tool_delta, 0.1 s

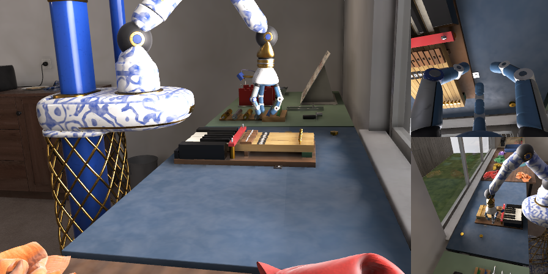R 195 256 1465, -5 100 1, 79 3 61, 43, tips 0 -29 147, 26 15 147, -26 15 147. Base. Camera 1137, -1 23 97, 100 5 0

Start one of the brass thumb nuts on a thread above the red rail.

R500545499499498462501t500500500i501500500m500500500 B500500500
